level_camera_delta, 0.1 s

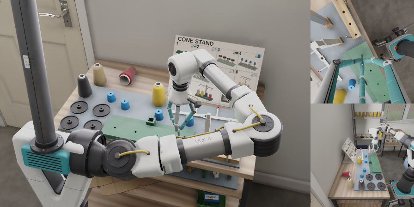R 54 995 946, -2 100 -2, -97 -2 -25, 4, tips 0 -7 199, 7 5 199, -9 4 199. Base. Camera 1103, -3 68 74, 100 4 0

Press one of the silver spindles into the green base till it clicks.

R501499500500500500502t500498500i501501500m499501500
